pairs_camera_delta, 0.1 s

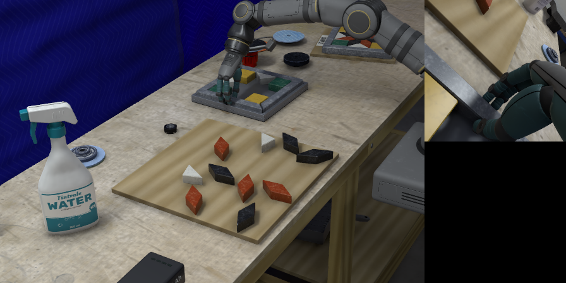R 46 -113 1771, 4 88 48, -60 41 -69, 21, tips 13 21 105, 21 54 106, 6 55 105. Base. Camera 802, -4 -87 -49

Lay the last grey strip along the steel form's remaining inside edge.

position x=+0 y=-5 z=-3 rotation rx=+0.0 ry=-0.1 rz=-0.1 grip=+7 thumb thumb_x=+0 thumb_y=-5 thumb_z=-1 index index_x=+0 index_y=+6 index_z=-1 middle middle_x=+0 middle_y=+5 middle_z=-1 | base forward=+0 left=+0 turn_left=+0.0
